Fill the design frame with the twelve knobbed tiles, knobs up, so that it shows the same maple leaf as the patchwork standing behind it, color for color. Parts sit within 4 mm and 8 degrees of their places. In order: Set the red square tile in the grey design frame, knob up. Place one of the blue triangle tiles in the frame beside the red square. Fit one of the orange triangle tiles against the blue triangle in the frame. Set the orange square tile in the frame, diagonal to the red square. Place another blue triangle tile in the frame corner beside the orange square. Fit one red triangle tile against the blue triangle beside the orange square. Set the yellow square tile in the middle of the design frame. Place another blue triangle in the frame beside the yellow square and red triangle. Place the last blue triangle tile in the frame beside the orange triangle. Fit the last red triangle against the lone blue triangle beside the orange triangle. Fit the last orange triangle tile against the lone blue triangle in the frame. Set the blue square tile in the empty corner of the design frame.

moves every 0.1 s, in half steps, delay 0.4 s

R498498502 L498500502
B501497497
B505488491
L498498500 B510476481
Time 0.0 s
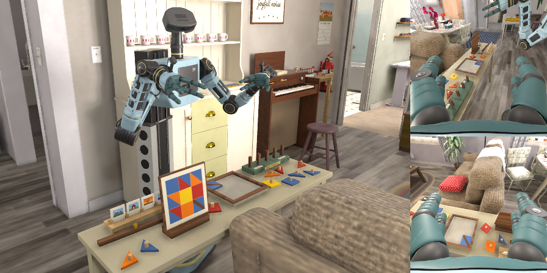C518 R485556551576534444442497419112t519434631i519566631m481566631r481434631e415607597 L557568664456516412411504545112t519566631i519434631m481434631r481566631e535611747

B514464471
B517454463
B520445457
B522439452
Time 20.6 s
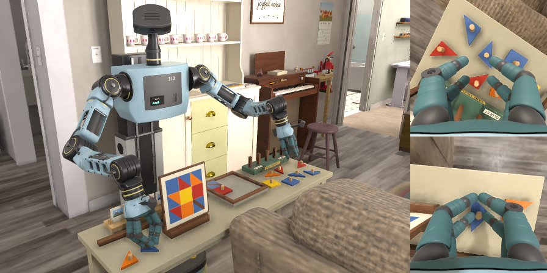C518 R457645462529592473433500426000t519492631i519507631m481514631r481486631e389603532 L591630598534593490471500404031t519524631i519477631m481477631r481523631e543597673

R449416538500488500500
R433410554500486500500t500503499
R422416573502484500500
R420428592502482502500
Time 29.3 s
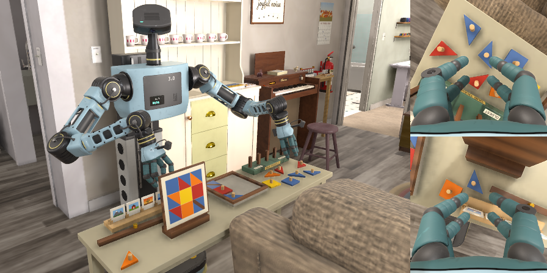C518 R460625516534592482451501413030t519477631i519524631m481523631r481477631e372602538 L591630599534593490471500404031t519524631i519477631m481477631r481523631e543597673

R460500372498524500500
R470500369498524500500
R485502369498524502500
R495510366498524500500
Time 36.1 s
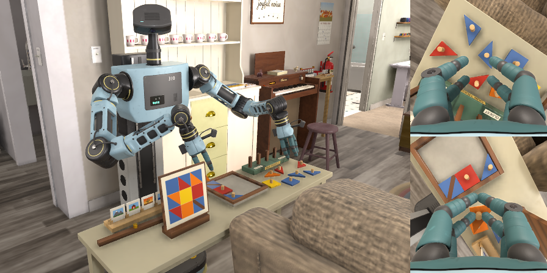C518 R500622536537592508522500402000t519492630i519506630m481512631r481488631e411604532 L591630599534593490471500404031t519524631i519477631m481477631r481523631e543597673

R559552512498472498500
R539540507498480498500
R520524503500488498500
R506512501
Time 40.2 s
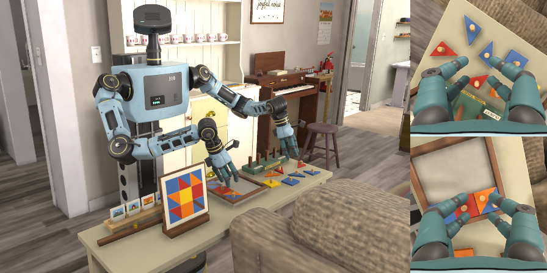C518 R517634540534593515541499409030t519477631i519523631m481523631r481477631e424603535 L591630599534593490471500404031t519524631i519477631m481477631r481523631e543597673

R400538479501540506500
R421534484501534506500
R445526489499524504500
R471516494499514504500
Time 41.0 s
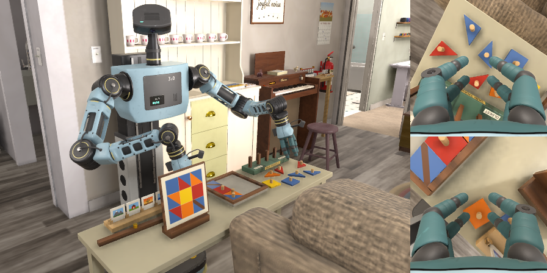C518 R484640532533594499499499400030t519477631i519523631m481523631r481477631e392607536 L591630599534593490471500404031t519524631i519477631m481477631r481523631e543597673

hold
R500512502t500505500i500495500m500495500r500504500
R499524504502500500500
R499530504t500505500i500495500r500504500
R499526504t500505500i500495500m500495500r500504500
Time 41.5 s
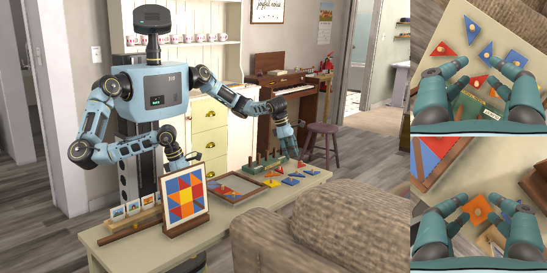C518 R482641532532595498496499400030t519477631i519523631m481523631r481477631e390607536 L591630599534593490471500404031t519524631i519477631m481477631r481523631e543597673

Rt500505500i500495500m500496500r500504500
Rt500505500i500495500m500496500r500504500
Rt500505500i500495500m500495500r500504500
Rt500505500i500495500r500504500
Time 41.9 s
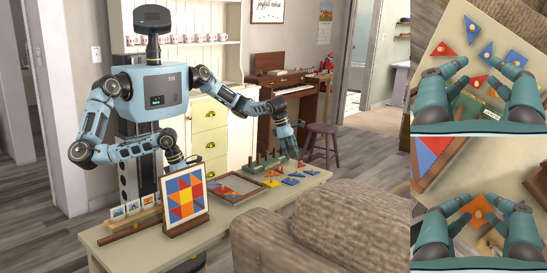C518 R483645532532595499496500400020t519482631i519518631m481519631r481480631e390608537 L591630599534593490471500404031t519524631i519477631m481477631r481523631e543597673

Rt500505500i500495500m500496500r500504500
Rt500505500i500495500m500495500r500504500
Rt500505500i500495500m500501500r500499500
Rt500501499i500498499m500498499r500502499
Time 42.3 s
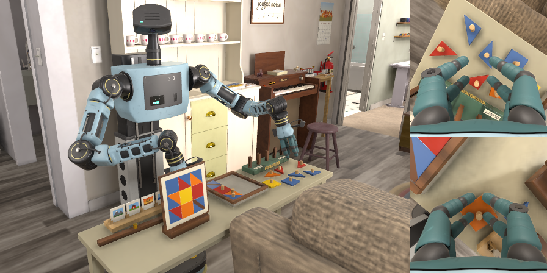C518 R483646532532595499496500400008t519488631i519513631m481514631r481485631e390608537 L591630599534593490471500404031t519524631i519477631m481477631r481523631e543597673

Rt500503498i500494497m500493497r500507497
R498496502t500506496i500489494m500487495r500513495
R500484502t500509495i500485492m500483492r500517493
R503470504t500503499i500495498m500493498r500507498
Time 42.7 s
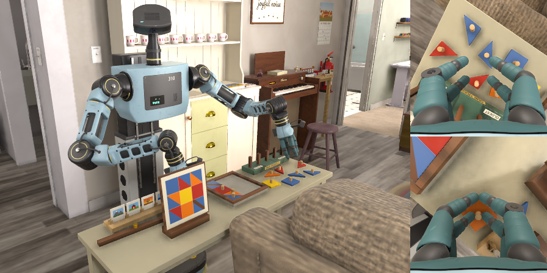C518 R483646532532595499496500400000t519493631i519508632m481513631r481486631e390608537 L591630599534593490471500404031t519524631i519477631m481477631r481523631e543597673

R516452516500496500500t500501500i500498499m500496499r500504499
R532440534500494500500t500499500i500499499
R555440556500490500500t500501499m500495498
R573450572500490500500
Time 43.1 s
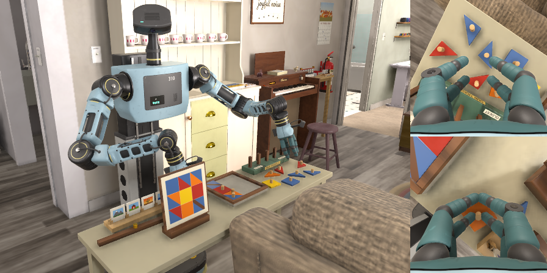C518 R483645533532595499496500400000t519495630i519506630m481511631r481488631e390608537 L591630599534593490471500404031t519524631i519477631m481477631r481523631e543597673

R586468584500488500500
R591484588500488498500t500501500
R593498591500488498500i500497499r500505498e603500527
R591504588500488498500t500502500
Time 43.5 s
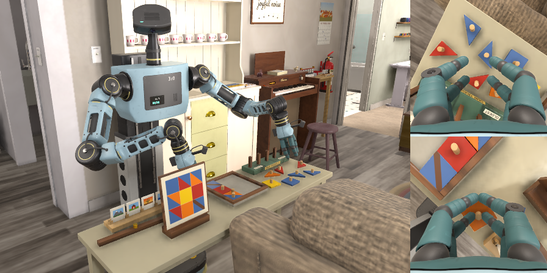C518 R489636538532595500499500400000t519493630i519507630m481512631r481487631e397608536 L591630598534593490471500404031t519524631i519477631m481477631r481523631e543597673

R588506586500488498500
R579508577500490498500
R561506560500492498500
R541506542500494498500
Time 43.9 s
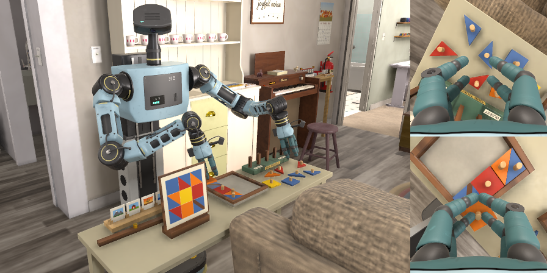C518 R505634553532595502506500400000t519493630i519507630m481512631r481487631e415610540 L591630599534593490471500404031t519524631i519477631m481477631r481523631e543597673

R519502523
L496498499
hold
R498500500
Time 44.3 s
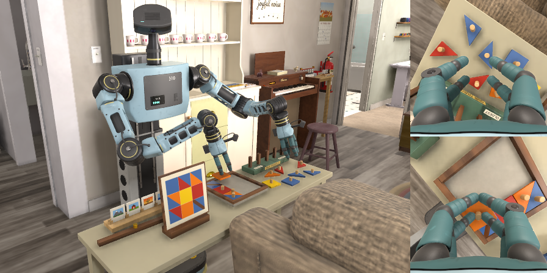C518 R518635565531595504512500401000t519494631i519507630m481512631r481487631e430609546 L591630599534593490471500404031t519524631i519477631m481477631r481523631e543597673

R498500500
hold
hold
R498512498500494500500
R497522496500490500500
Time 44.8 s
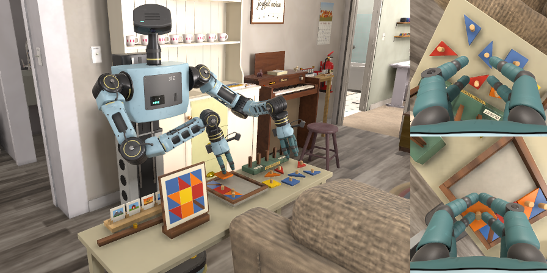C518 R520635567532595504513500401000t519494631i519507630m481512631r481487631e432608547 L591630599534593490471500404031t519524631i519477631m481477631r481523631e543597673

R497530496
R496528498
R496524499
R496518501
R494512501
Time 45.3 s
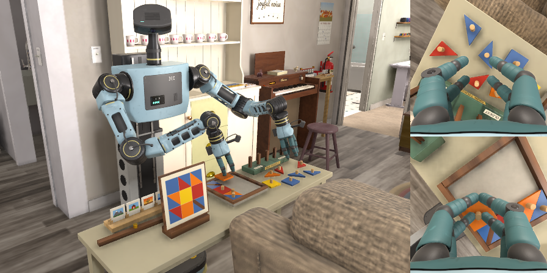C518 R520638567532595505516500401000t519494631i519507630m481512631r481487631e432609547 L591630599534593490471500404031t519524631i519477631m481477631r481523631e543597673

R492508501
hold
hold
hold
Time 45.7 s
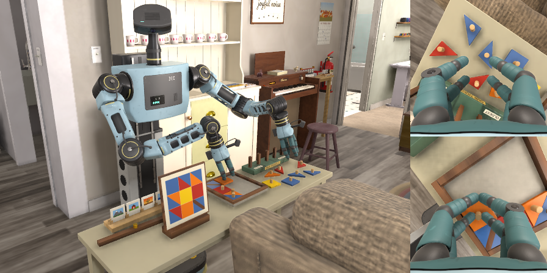C518 R519642567532595505517500402000t519494631i519507630m481512631r481487631e430610547 L591630599534593490471500404031t519524631i519477631m481477631r481523631e543597673

R498498500
Rt500497500i500501500m500499499r500501499
R498496500t500489501i500510501m500506500r500495500
Rt500484501i500515501m500511500r500491500
Ri500514501m500511500r500490500
R496494499r500493500
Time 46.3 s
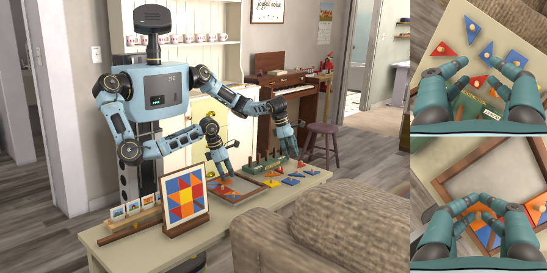C518 R519643567532595505517500402000t519494631i519507630m481512631r481487631e429610547 L591630599534593490471500404031t519524631i519477631m481477631r481523631e543597673

R496486499m500503500r500497500
R492478497500502500500
R479466487500510498500
R463458473501518496500
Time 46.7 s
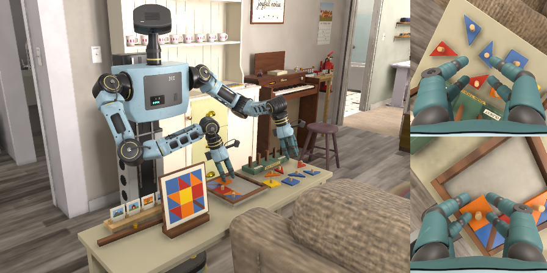C518 R519642567532595505517500402025t519479632i519520631m481521631r481479631e429610547 L591630599534593490471500404031t519524631i519477631m481477631r481523631e543597673

R441458454501526496500e451504472
R428464436499532494500e434504467
R417478425499534494500
R416488417499534494500
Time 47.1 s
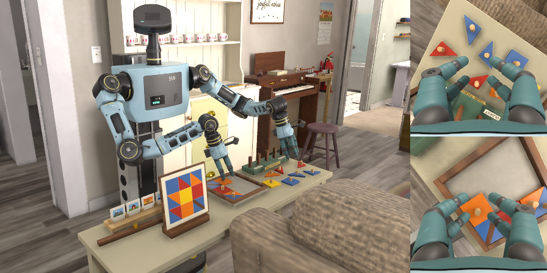C518 R517638566532594505515500401029t519477632i519523631m481523631r481477631e429610547 L591630599534593490471500404031t519524631i519477631m481477631r481523631e543597673

R417496411499536494500
R419498407499536494500
R424500403499536494500
R426504400499536494500
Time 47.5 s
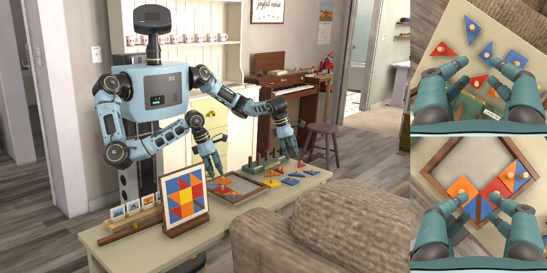C518 R506633555537593498497499400029t519477632i519523631m481523631r481477631e419611542 L591630599534593490471500404031t519524631i519477631m481477631r481523631e543597673

R431514396497536494500e415482487
R435524393497536494500
R441532396495534493500
R448534403495534493500
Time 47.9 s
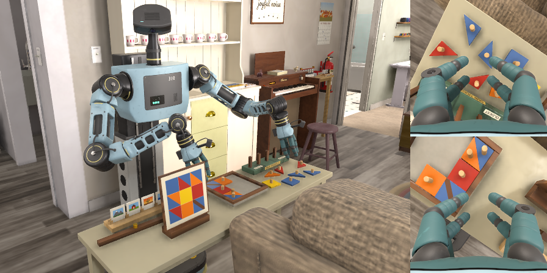C518 R493632539539592491477500403029t519477632i519523631m481523631r481477631e403611539 L591630599534593490471500404031t519524631i519477631m481477631r481523631e543597673

R461532424497528496500
R473524446496522498500
R485516472
R494506487
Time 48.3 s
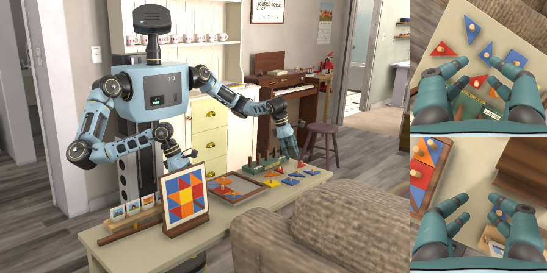C518 R483636522540590481458500409029t519477632i519523631m481523631r481477631e389608538 L591630598534593490471500404031t519524631i519477631m481477631r481523631e543597673

hold
hold
hold
hold
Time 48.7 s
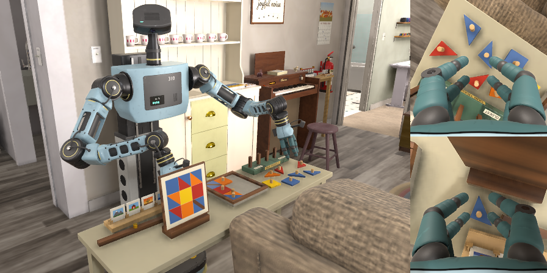C518 R478640512539589475447499415029t519477632i519523631m481523631r481477631e383607539 L591630598534593490471500404031t519524631i519477631m481477631r481523631e543597673

hold
hold
R499498504
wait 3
R498514502500502498500t500506500i500494500m500495500r500505500
R498526502
R498532502t500506500i500494500m500495500r500505500
